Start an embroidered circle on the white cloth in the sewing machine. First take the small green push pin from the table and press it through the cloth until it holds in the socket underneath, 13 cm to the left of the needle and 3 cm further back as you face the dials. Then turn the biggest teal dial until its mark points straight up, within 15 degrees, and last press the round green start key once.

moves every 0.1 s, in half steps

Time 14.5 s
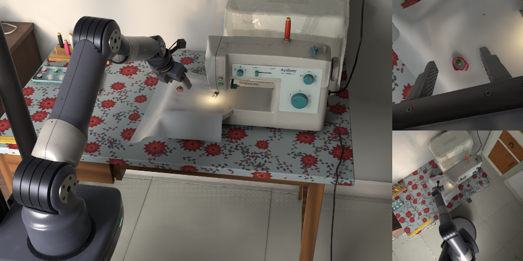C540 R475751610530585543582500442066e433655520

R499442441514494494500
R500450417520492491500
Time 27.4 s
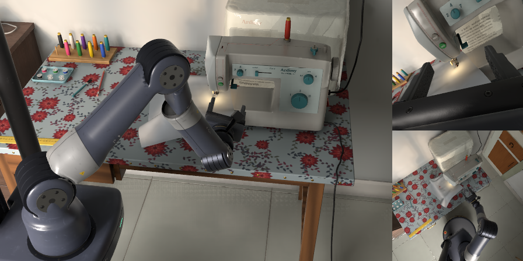C540 R512731551517500599595526483080e475652480

hold
hold
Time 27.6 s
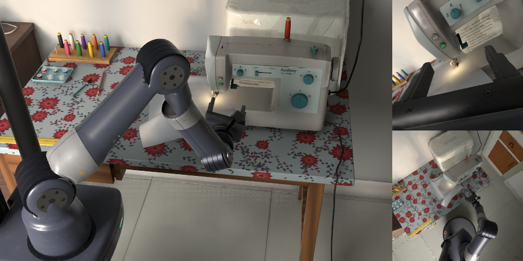C540 R512731551517500599595526483080e475652480

hold
hold
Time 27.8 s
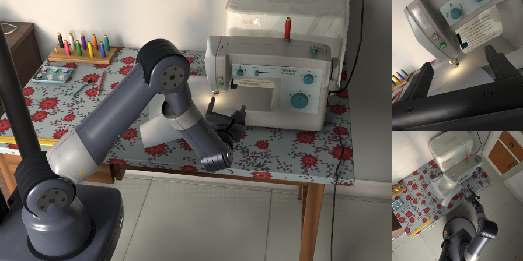C540 R512731551517500599595526483080e475652480

hold
hold
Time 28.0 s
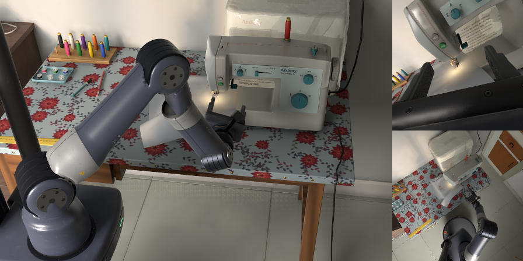C540 R512731551517500599595526483080e475652480

done
